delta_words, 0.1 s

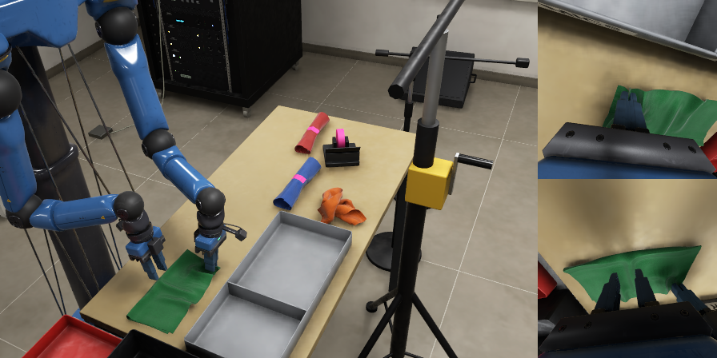R -371 1098 1057, 16 98 -8, 47 0 88, 28. L -233 1145 1113, -11 99 -9, -40 -13 -91, 2. Base. Camera 1165, -4 60 80, 100 6 0

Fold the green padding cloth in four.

R right 1 L left 3 down 1 near 3 tipaway 3 tipright 4 close 2 B500500500
